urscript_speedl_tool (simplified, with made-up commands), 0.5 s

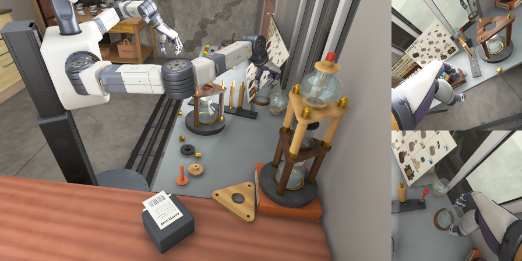R 289 475 919, 1 100 0, 89 -1 45, 51, tips 15 13 125, 24 80 125, 7 79 125, -10 41 58, -21 40 52. L -131 436 1219, -2 100 -1, -99 -2 11, 45, tips 15 -17 125, 24 -77 126, 6 -77 125, -10 -40 66, -21 -39 60. Base. Camera 710, 0 61 79, 100 0 0

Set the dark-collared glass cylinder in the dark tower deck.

right: speedl(in_tool([0.116, -0.135, -0.136, 0.00, 0.00, -0.13]), a=5)
right: rq_move(158)
right: set_thumb([0.000, 0.000, 0.000])
right: set_index([0.000, 0.000, 0.000])
right: set_middle([0.000, 0.000, 0.000])
right: set_ring([-0.002, 0.003, -0.004])
right: set_little([-0.001, 0.003, -0.003])
left: speedl(in_tool([0.000, 0.000, 0.000, 0.00, 0.00, 0.00]), a=5)
left: rq_move(134)
left: set_thumb([0.000, 0.000, 0.000])
left: set_index([0.000, 0.000, 0.000])
left: set_middle([0.000, 0.000, 0.000])
left: set_ring([0.000, 0.000, 0.000])
left: set_little([0.000, 0.000, 0.000])
set_base([0.000, 0.000, 0.000])
